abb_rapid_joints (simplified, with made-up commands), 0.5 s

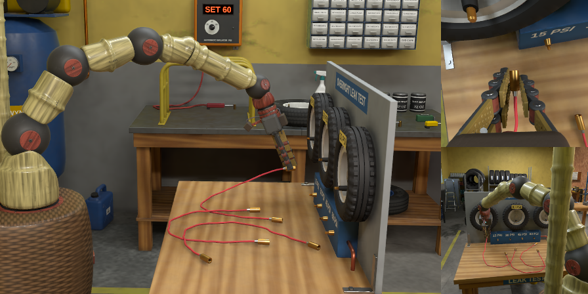R joints -9 33 33 48 -18 46 47, 864 69 126, 36 -17 -92, -46 -89 -1, 15. Torso joints 74. Camera 17 -1687 657, 32 92 -24, 95 -32 1
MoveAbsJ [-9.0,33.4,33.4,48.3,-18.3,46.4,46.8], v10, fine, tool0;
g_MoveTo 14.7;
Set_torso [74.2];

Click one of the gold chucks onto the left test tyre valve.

MoveAbsJ [-9.4,32.9,26.6,45.9,-12.1,56.8,35.2], v200, fine, tool0;
g_MoveTo 0.0;
